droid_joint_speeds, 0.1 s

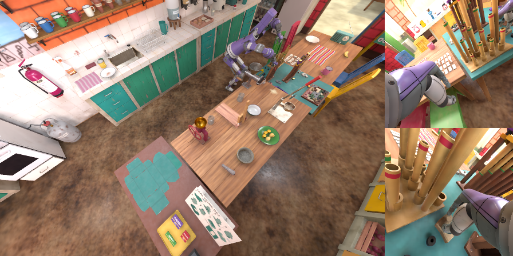R joints -13 135 35 116 67 -33 64, 563 -178 796, 0 0 -100, 96 29 0, 14, tips 15 26 124, 15 68 125, 6 44 74, -10 40 66. L joints 2 102 57 137 86 -70 46, 440 230 918, 0 0 -100, -97 24 0, 14, tips 15 -26 124, 15 -67 125, 6 -44 74, -10 -40 66. Torso joints 240. Base. Camera 489 -2181 2131, -28 37 -89, 84 53 -5

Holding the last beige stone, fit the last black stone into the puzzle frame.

[0.00, 0.00, 0.00, 0.00, 0.00, 0.00, 0.00, 0.92, 0.000, 0.000, 0.000, 0.000, 0.000, 0.000, 0.000, 0.000, 0.000, 0.000, 0.000, 0.000, 0.00, 0.00, 0.00, 0.00, 0.00, 0.00, 0.00, 0.85, 0.000, 0.000, 0.000, 0.000, 0.000, 0.000, 0.000, 0.000, 0.000, 0.000, 0.000, 0.000, 0.000, 0.000, 0.000, 0.00]
